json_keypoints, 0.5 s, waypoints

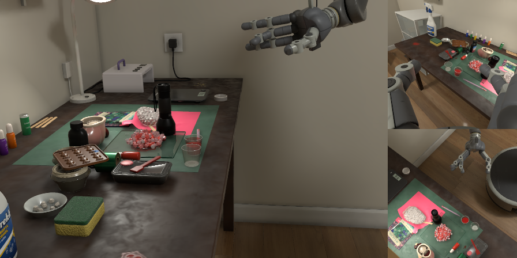R 456 343 1030, 13 96 -26, 99 -13 4, 114, tips 0 -73 176, 30 122 159, 0 64 178, -30 122 159. Camera -323 1171 1194, 76 -56 -33, -60 -80 -3
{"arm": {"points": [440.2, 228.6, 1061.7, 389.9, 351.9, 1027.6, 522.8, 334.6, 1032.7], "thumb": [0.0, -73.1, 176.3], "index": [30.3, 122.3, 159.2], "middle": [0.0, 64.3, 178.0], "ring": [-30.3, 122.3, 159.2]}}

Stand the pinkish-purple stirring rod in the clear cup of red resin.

{"arm": {"points": [451.9, 261.8, 1061.2, 431.1, 380.4, 1012.8, 524.7, 351.0, 1001.4], "thumb": [0.0, -58.4, 176.3], "index": [30.3, 124.6, 157.5], "middle": [0.0, 41.6, 171.0], "ring": [-30.3, 124.6, 157.5]}}
